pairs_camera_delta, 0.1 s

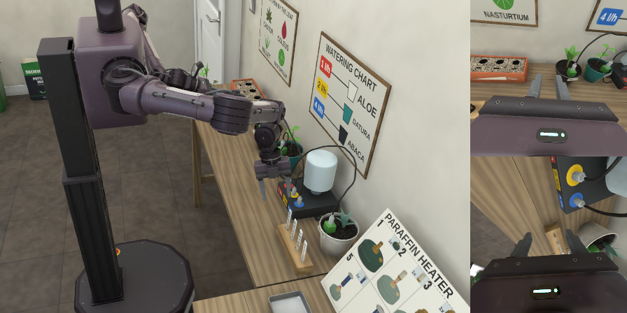R 135 124 1358, 17 93 33, 98 -16 -7, 70. L -42 -249 1713, 89 24 38, 18 57 -80, 27. Base. Camera 1000, 3 -81 -58

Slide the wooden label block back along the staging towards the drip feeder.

R: position x=+4 y=+5 z=+0 rotation rx=-6.9 ry=-5.8 rz=+0.1 | L: position x=+0 y=+0 z=+0
